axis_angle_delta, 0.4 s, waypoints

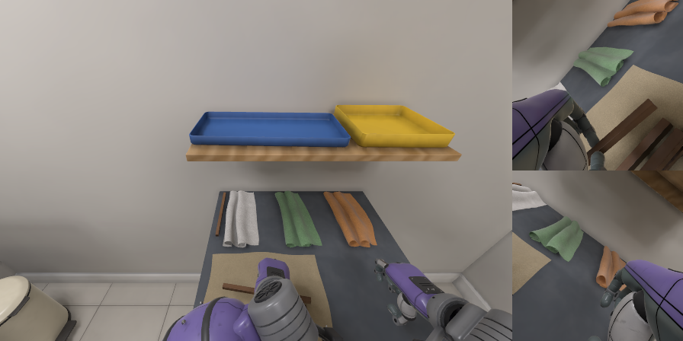R 382 -285 59, 18 0 -98, 98 1 18, 25, tips 16 19 106, 17 74 108, 6 43 74, -10 40 66. L 383 -31 49, 3 16 -99, -99 16 -1, 1, tips 17 -34 106, 19 -56 108, 6 -44 67, -10 -42 60. Base. Head 0 36. Camera 183 0 542, 81 0 -58, 0 -100 0

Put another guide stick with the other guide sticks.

right position: 0.0 0.0 0.0; thumb: 0.0 0.0 0.0; index: 0.0 0.0 0.0; middle: 0.0 0.0 0.0; ring: 0.0 0.0 -0.1
left position: -1.3 0.3 -1.1; rotation: 0.03 -0.01 1.00 9.4; gripper: 0.0; thumb: 0.0 -0.2 -0.1; index: 0.1 0.4 -0.2; middle: 0.0 0.0 0.0; ring: 0.0 0.0 -0.1
base: 0.0 0.0 0.0
head: 0.1 0.0
